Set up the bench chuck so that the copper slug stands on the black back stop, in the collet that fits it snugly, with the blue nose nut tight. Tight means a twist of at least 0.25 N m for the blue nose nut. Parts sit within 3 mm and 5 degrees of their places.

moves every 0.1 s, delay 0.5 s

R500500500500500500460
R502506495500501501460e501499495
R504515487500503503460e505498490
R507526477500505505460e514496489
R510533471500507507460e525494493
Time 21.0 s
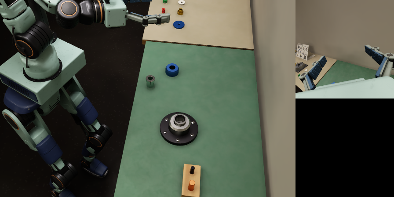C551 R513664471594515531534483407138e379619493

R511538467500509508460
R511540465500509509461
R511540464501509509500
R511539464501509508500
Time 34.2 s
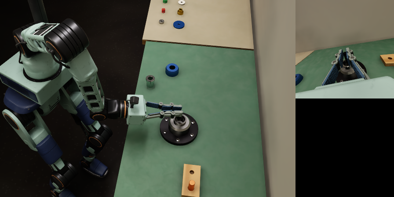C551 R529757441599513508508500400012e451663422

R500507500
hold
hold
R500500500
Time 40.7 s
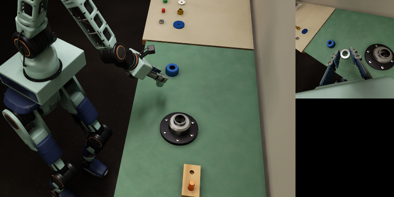C551 R517749476558575532547501412037e430622467

R518501461500517499500
R515504466500515500500
R510506479499510500500
R506508487499506500500
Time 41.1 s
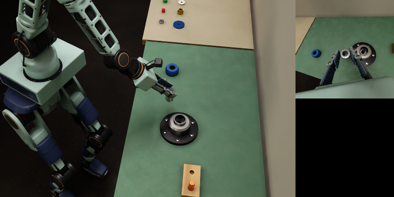C551 R525749457564575514521500402037e433624464

R503506494
R501502498
hold
hold
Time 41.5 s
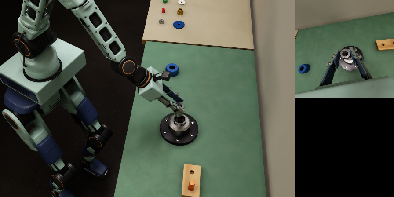C551 R532751443566575501500500400037e438627462

hold
hold
R500504502
R500510504
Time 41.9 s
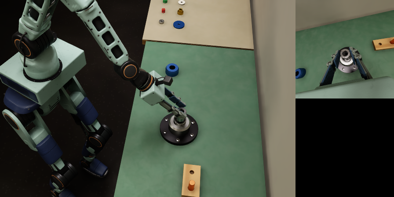C551 R532753441566575499498500400037e440628462

R499515502
R499516500
R500515500
R500513501
R500509501
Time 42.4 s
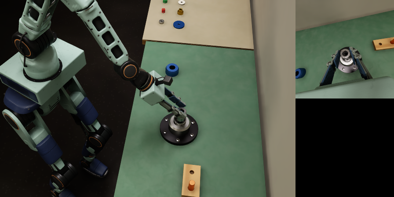C551 R532755442566575499498500400037e442629462

R500506501
hold
R500501500
hold
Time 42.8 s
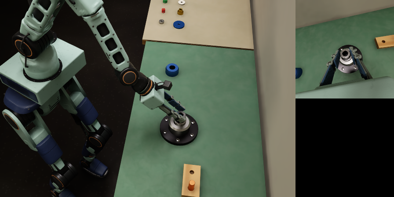C551 R532762442566575499498500400037e448632462

hold
R500501501500500500515
hold
hold
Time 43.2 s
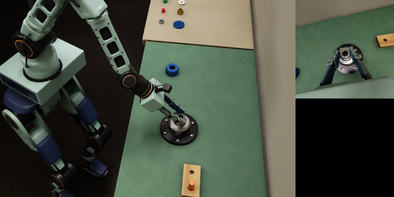C551 R532764442566575499498500400037e450633462

hold
R500500499
hold
hold
R500488500
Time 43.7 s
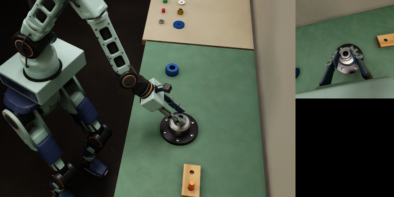C551 R532764442566575499498500400053e450633462

R500475497500501499493
R500470482500504499500
R501474467500506499500
R503485453500508498500
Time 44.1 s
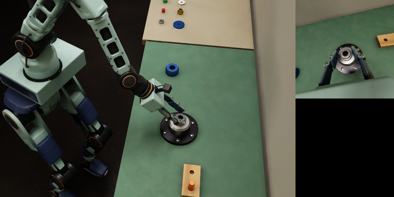C551 R532764442566575499498500400053e450633462

R503495449500508498500
R503500446500507498500
R503501447500507497500
R503500446499508497500
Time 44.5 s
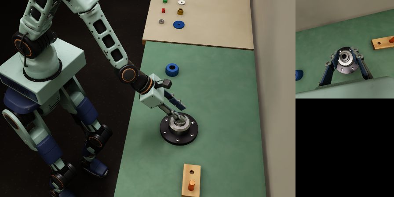C551 R533753435567574495493500400046e441628461

R503500447499508498500e502512478
R502502446499508498500e502513477
R502505448499508498500e506515478
R503512458499507498500
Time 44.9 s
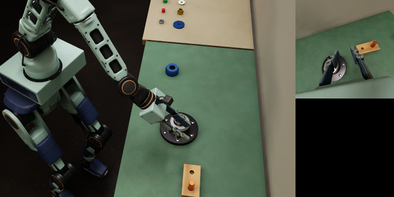C551 R534752412569572488482501402046e441632451

R502519467499506498500
R501521481
R501516493499502499500
R501509499
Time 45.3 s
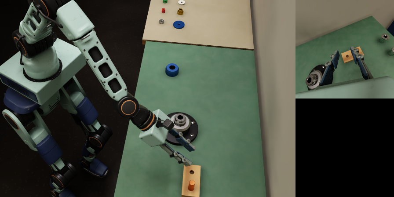C551 R535753389568570479471500404046e443638441

R500504500
hold
hold
hold
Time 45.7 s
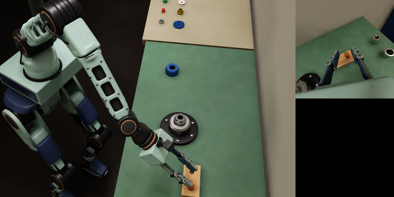C551 R536761379569568475465501406046e448645436

R504506499500500500491
R507512498
R507515498
R503514499
R501513500
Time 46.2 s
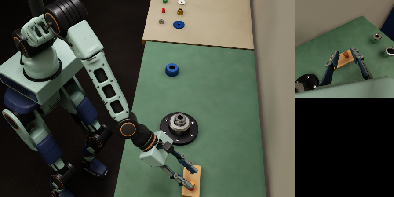C551 R536762379569568474465500406046e449646437

R501512500
R500506500
hold
hold
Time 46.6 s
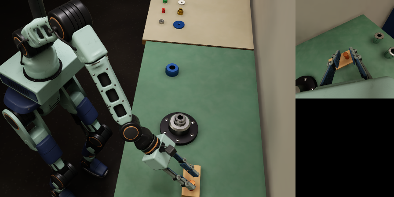C551 R538767378568568474465500406037e453650435

R500500500500500500471
hold
hold
hold
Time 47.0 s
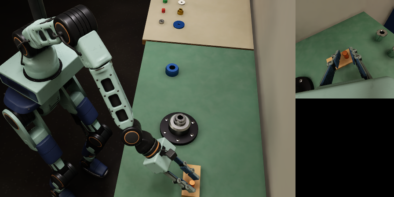C551 R538771378569568474465500406037e455652435

hold
hold
hold
hold
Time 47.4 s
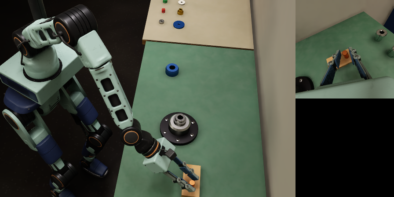C551 R538771379569568474465500406022e455652435

R500490500
R500479501
R500466504500499500500
R499459508500498500500
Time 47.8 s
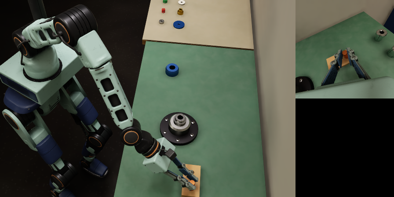C551 R538771379569568474465500406019e455652435

R498458519500496500500
R497464531500494500500
R496476540500493500500
R496487547500493500500
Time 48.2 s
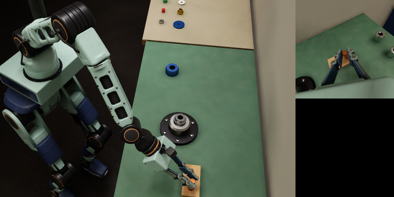C551 R538765379568568474465500406019e450647436

R496495551500492500500
R495499551500492500500
R495501550501492500500
R495501550501492500500
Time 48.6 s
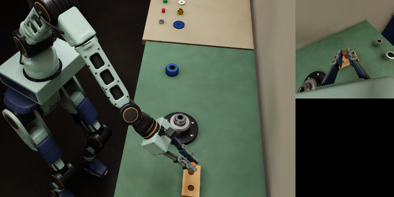C551 R537748389570568478471500404019e441635444

R496501550501492500500
R496501550500492500500
R496503544500493500500
R496505537500494500500
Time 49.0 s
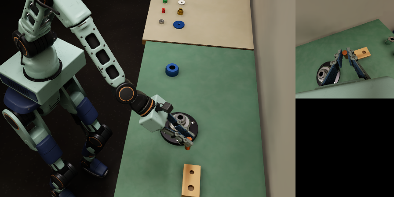C551 R535746411572568486482499402019e439629454

R497508526501496500500
R499509514501498500500
R500507506
hold
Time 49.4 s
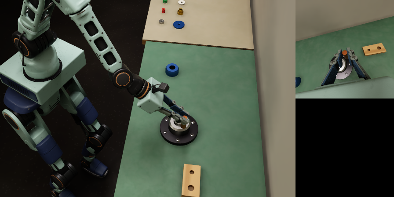C551 R533747432573568495493499400019e438626461

R499500500
hold
hold
hold
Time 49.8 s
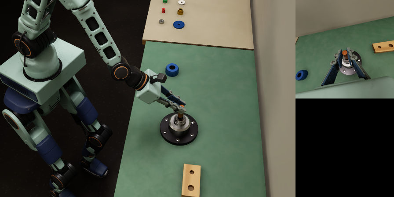C551 R532750442573568499498500400019e440627463

R500503499
R500506499
R500508499
R500509500
R499511500
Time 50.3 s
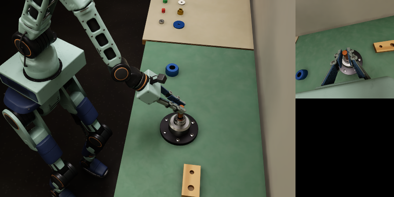C551 R532750442573568499498500400019e440627463

R499511499
R499507500499500500500
hold
hold
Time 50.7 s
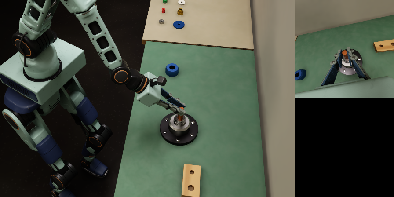C551 R532754442573568499498500400019e443629462

R500500499
R500500499500500501515
hold
hold
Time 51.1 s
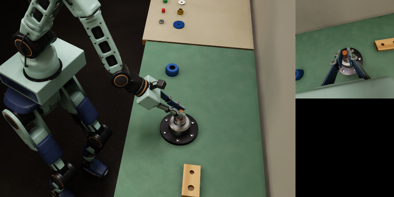C551 R532757442573568499498500400019e445630461

hold
hold
hold
R500487501499498500500
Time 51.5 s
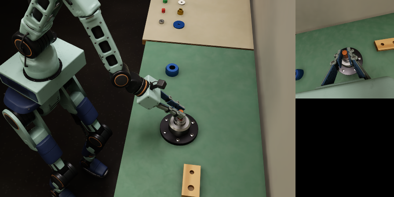C551 R532757441573569499498500400029e445630461

R500474502496494501540
R499471507483481504540
R500476513470466506540
R500486519466459507540
R500494523465456507530
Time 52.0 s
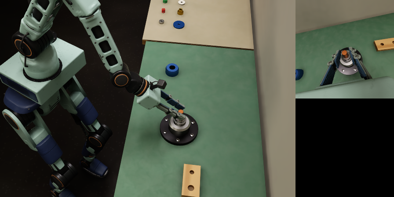C551 R532757442573569499499500400034e443629462

R500501527467456506500
R501504530469455505500
R500506531470454505500
R499506531471453504500
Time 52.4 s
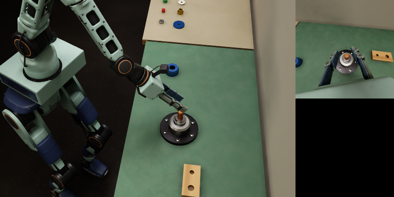C551 R532745446568573503535470411062e434624467

R499506531472452504500
R499506530473452504500
R500506530474450503500
R499506531476449503500
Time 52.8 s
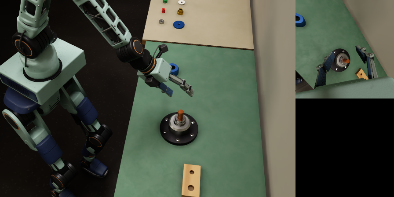C551 R532745458558581507580445476085e435623471

R499506530477449502500
R500506529478450502500
R500506530480449502500
R500506530482449503500
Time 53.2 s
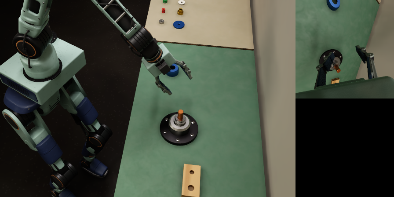C551 R532748471546588510570457557085e439624477

R499506530482447503500
R500505530484447502500
R500505530485446502500
R499506529487447503500
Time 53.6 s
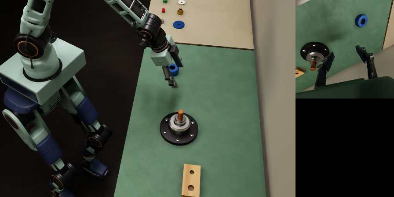C551 R532750484535593511506487599085e443626480

R499506530488447504500
R500508530489446504500
R500512528491446504500
R500516526492446504500e524520504
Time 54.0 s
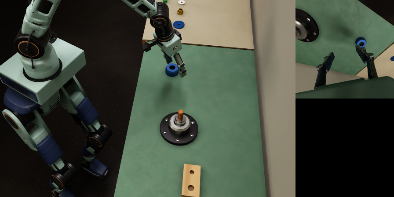C551 R531753498522597509431509572085e449629482

R500523521494451504500e525522505
R500529517495457504500
R500527510497470503500
R500520504499483502500
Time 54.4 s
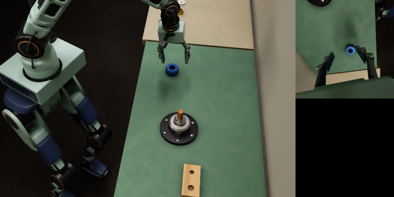C551 R531756511510599505401510495085e459635482

R499510501500493500500
R500504500
hold
hold
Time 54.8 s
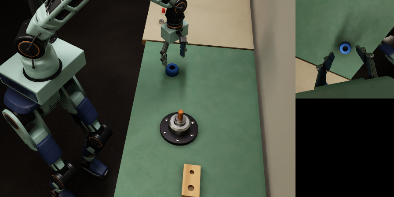C551 R531767519501600500427501432085e469645484

hold
R498507499500500500491
R498514498
R499518499
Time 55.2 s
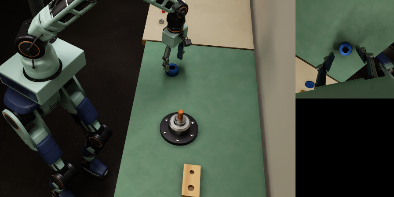C551 R531771520500600500434500425085e471647484

R500517500
R499514500
R499511500
R500506500
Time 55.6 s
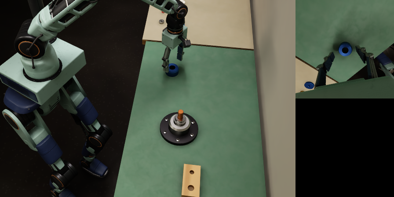C551 R531774519500600500434500425077e472648484

hold
R500500500
R500500500500500500469
hold
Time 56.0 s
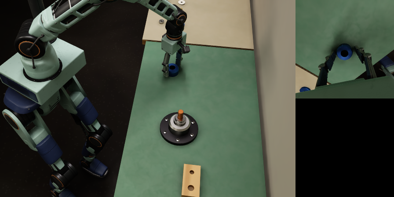C551 R530780519500600500434500425076e474651484

hold
hold
hold
hold
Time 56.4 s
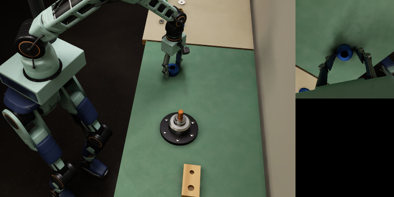C551 R530781519500600500434500425075e474652485

hold
hold
R500488500500499501500
R500475500500498501500
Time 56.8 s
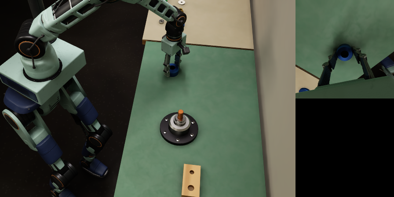C551 R530781519500600500434500425058e474652485

R501461499500497500500
R500452496500496499500
R500451488500494500500
R500455479500493501500
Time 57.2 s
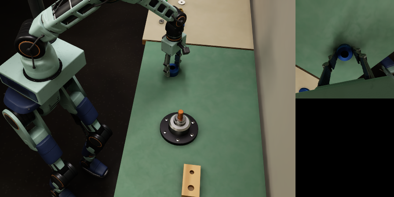C551 R530779519499600500435499424058e474651484

R502465468500493501500
R502474459500492500500
R501484453500492500500
R501492451500492500500
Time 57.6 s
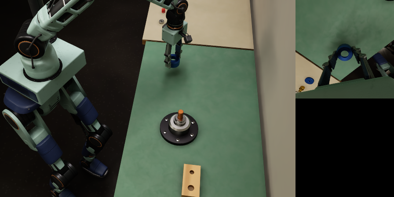C551 R530760517500600500440500420058e466642480

R502498449499493500500
R502499448499493500500
R502499449500493500500
R502499450500493500500
